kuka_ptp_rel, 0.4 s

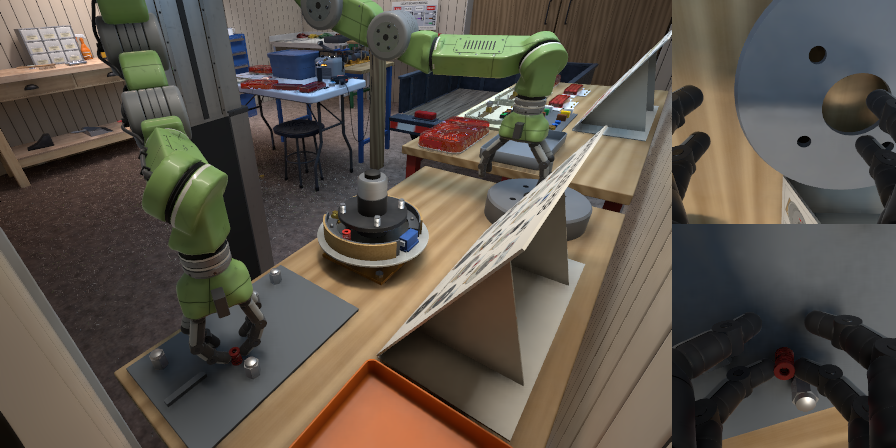R joints 23 -10 49 54 142 115 53, 462 -361 23, 0 0 -100, 41 91 0, 28, tips 19 -22 147, 18 22 147, -18 14 145, -18 -14 145. L joints 12 44 12 33 145 108 -48, 651 316 82, 0 0 -100, 100 -3 0, 110, tips 19 63 147, 18 -63 146, -18 -63 146, -18 63 146. Torso joints 784. Base. Camera 828 -533 450, -55 65 -53, 78 63 -5

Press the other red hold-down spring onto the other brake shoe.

R: PTP_REL {A1 -1.76, A2 -2.34, A3 3.25, A4 2.22, A5 -2.53, A6 4.42, A7 1.71}
L: PTP_REL {A1 0.02, A2 -0.07, A3 0.05, A4 0.05, A5 -0.01, A6 0.04, A7 -0.04}
L: GRIP(109.4)
